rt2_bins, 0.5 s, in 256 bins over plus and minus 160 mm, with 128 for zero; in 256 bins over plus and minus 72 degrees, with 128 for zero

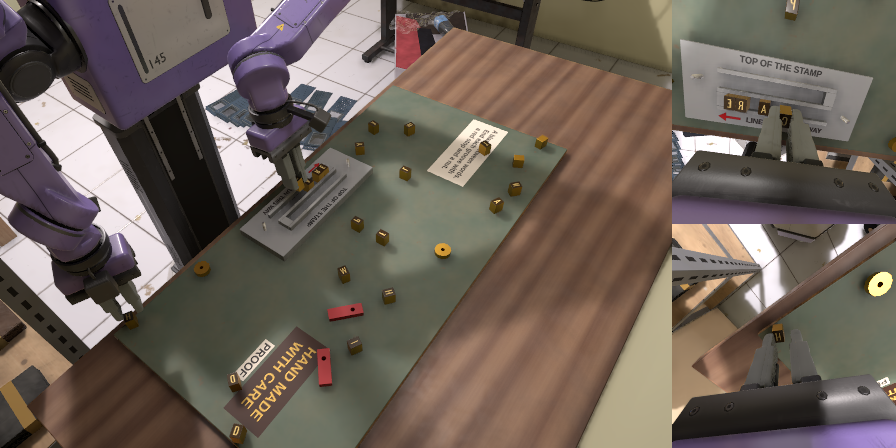R 338 -355 61, 0 1 -100, 39 92 1, 19. L 373 -19 76, 15 0 -99, 3 -100 0, 13. Camera 871 -423 687, -46 46 -76, 76 64 -8

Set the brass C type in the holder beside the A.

0 128 127 127 128 128 126 204 128 128 125 128 128 128 239
